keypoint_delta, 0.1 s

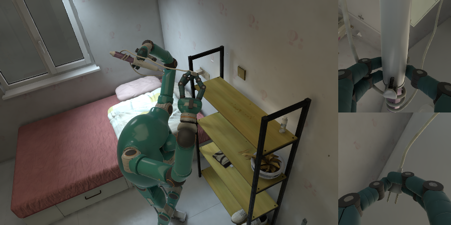R 27 495 810, 20 -61 76, -97 -24 6, 2, tips 0 -12 146, 12 -2 141, -12 17 147. L -240 577 1151, -15 -10 -98, 52 -85 1, 27, tips 0 22 145, 12 -22 146, -12 -22 147. Camera 2219, -8 63 77, 99 13 0

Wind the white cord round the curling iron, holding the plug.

R498506503484475484492481483t500508497i500505502m500482493 L523462522505471511510437503t500477489i500519493m500520493
